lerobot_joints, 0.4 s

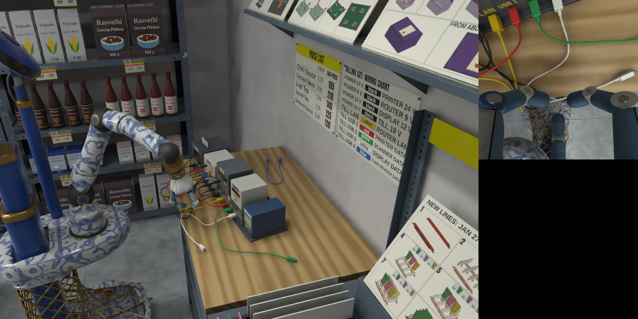R joints -4 22 -60 96 34 68 71, 434 -289 960, 25 2 -97, -69 -69 -19, 26, tips 0 -21 132, 18 11 132, -18 10 132. Torso joints 396. Base. Camera 88 -1472 1790, 38 80 -46, 90 -43 -2
{"j1.pos": -3.7, "j2.pos": 21.8, "j3.pos": -60.2, "j4.pos": 96.2, "j5.pos": 33.7, "j6.pos": 67.9, "j7.pos": 70.8, "grip.pos": 18, "thumb_x.pos": 0.0, "thumb_y.pos": -21.1, "thumb_z.pos": 132.5, "index_x.pos": 18.0, "index_y.pos": 10.6, "index_z.pos": 132.2, "middle_x.pos": -18.4, "middle_y.pos": 10.5, "middle_z.pos": 132.3, "t1.pos": 396.1, "forward.pos": 0.0, "left.pos": 0.0, "turn_left.pos": 0.0}

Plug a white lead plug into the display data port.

{"j1.pos": 13.8, "j2.pos": 30.8, "j3.pos": -55.9, "j4.pos": 90.1, "j5.pos": 46.6, "j6.pos": 73.7, "j7.pos": 70.7, "grip.pos": 18, "thumb_x.pos": 0.0, "thumb_y.pos": -21.8, "thumb_z.pos": 132.2, "index_x.pos": 17.5, "index_y.pos": 10.4, "index_z.pos": 132.4, "middle_x.pos": -18.2, "middle_y.pos": 10.4, "middle_z.pos": 132.2, "t1.pos": 396.1, "forward.pos": 0.2, "left.pos": 0.0, "turn_left.pos": 0.0}
